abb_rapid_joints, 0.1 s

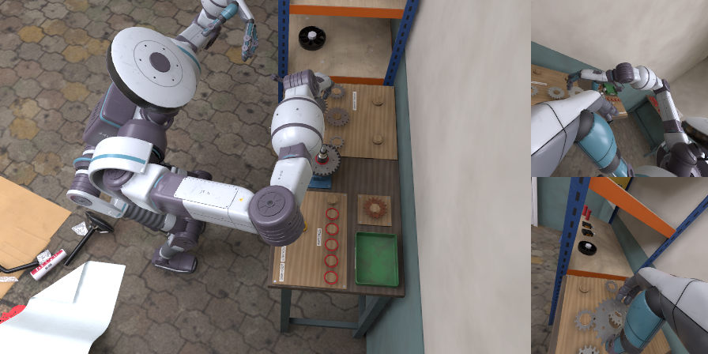R joints 146 19 -97 115 81 -52 45, 590 216 961, 0 1 -100, 52 86 1, 73, tips 21 10 153, 34 101 155, 9 105 155. L joints 35 54 59 141 141 -87 73, 296 269 1151, -40 -86 -31, -92 35 19, 119, tips 21 14 152, 30 -130 154, 6 -130 154. Torso joints 275. Base. Camera 604 -826 2341, -9 47 -88, 99 14 -2
T_ROB_R: MoveAbsJ [146.1,19.3,-97.3,114.7,81.5,-52.1,44.5], vmax, fine, tool0;
T_ROB_R: g_MoveTo 72.6;
T_ROB_R: Set_thumb [20.6,10.1,153.4];
T_ROB_R: Set_index [33.6,101.1,154.5];
T_ROB_R: Set_middle [8.9,105.2,154.7];
T_ROB_L: MoveAbsJ [34.7,54.2,59.4,141.4,141.1,-87.4,73.3], vmax, fine, tool0;
T_ROB_L: g_MoveTo 119.0;
T_ROB_L: Set_thumb [21.4,13.6,151.9];
T_ROB_L: Set_index [29.9,-129.7,153.6];
T_ROB_L: Set_middle [5.8,-130.2,154.5];
Set_torso [275.5];
Set_base [0.0,0.0,0.0];

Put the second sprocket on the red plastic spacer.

T_ROB_R: MoveAbsJ [148.7,24.0,-97.0,116.6,83.6,-54.9,46.4], vmax, fine, tool0;
T_ROB_R: g_MoveTo 57.9;
T_ROB_R: Set_thumb [22.8,33.1,151.4];
T_ROB_R: Set_index [32.5,91.1,153.5];
T_ROB_R: Set_middle [8.9,93.1,152.6];
T_ROB_L: MoveAbsJ [34.7,54.3,59.4,141.4,141.2,-87.5,73.3], vmax, fine, tool0;
T_ROB_L: Set_thumb [21.3,13.5,151.9];
T_ROB_L: Set_index [30.0,-129.6,153.6];
T_ROB_L: Set_middle [5.8,-130.1,154.5];
Set_base [0.0,-0.1,0.0];
